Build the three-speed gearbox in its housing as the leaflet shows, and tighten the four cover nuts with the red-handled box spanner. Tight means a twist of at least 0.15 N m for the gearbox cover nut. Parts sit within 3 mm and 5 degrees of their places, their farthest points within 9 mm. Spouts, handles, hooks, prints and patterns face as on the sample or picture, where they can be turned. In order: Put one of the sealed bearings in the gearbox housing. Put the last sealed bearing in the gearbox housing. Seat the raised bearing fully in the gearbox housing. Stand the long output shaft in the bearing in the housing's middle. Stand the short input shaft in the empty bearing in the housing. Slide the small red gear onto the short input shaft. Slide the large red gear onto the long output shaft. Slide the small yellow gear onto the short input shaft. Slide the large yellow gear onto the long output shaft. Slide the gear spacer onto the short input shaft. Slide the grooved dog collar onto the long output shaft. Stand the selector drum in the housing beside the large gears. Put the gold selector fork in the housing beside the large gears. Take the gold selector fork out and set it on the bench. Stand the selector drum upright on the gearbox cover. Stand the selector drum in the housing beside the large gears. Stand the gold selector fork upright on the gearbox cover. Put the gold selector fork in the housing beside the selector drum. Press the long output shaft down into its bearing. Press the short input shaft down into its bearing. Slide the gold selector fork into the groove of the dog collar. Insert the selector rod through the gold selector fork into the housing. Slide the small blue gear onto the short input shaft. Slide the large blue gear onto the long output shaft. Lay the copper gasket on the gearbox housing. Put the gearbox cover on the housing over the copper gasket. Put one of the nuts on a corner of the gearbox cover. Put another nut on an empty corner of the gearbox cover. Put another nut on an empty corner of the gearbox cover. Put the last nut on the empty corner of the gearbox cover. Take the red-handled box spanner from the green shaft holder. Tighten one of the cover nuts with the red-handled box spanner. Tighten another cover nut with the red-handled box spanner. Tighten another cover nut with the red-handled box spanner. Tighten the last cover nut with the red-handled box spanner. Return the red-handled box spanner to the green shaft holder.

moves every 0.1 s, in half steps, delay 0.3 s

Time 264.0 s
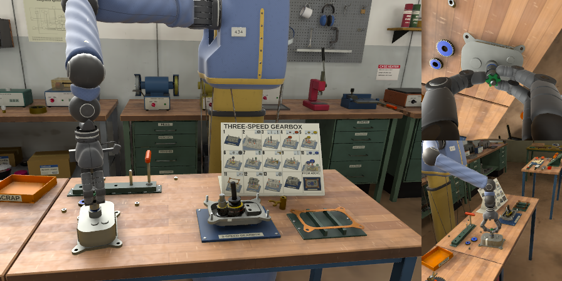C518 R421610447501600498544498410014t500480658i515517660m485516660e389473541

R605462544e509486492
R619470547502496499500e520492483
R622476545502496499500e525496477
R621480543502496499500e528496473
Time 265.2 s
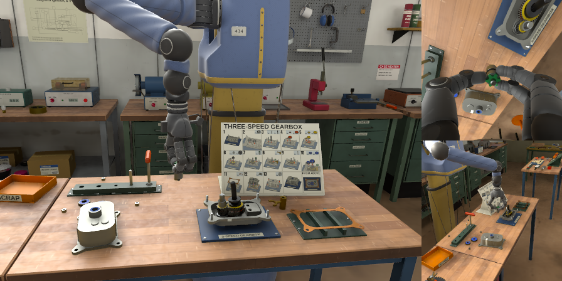C518 R483595468501600499549498413014t500480658i515517660m485516660e403466530

R630506514e591516453
R626516507499496498500e597522454
R604532499500496500500
R577540491t500509496i500490495
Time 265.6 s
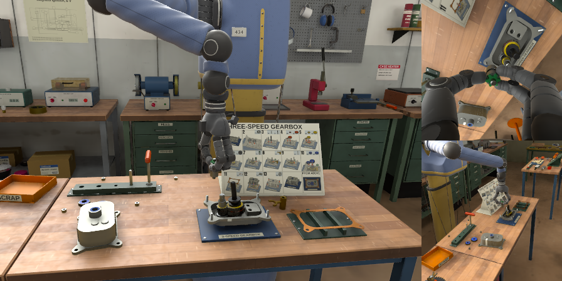C518 R510595473501600499552498415014t500480658i515517660m485516660e420467519

R544566495
R517568494e528546492
R502550499
R499526503
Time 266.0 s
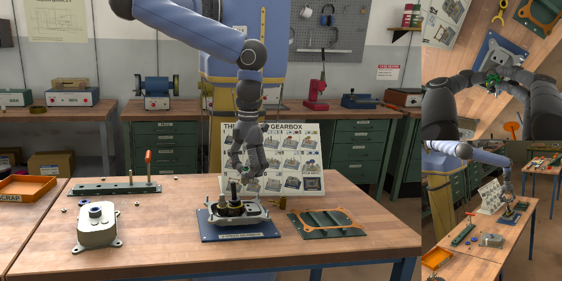C518 R533602472501600499554499416014t500480658i515517660m485516660e439473510

hold
R502500503
hold
hold
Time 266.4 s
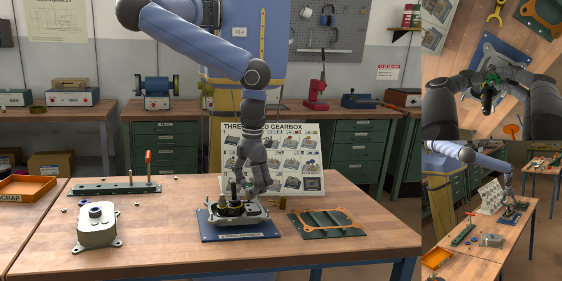C518 R535613471502600499554498416014t500480658i515517660m485515660e443479509

hold
hold
hold
R502498503500502500500
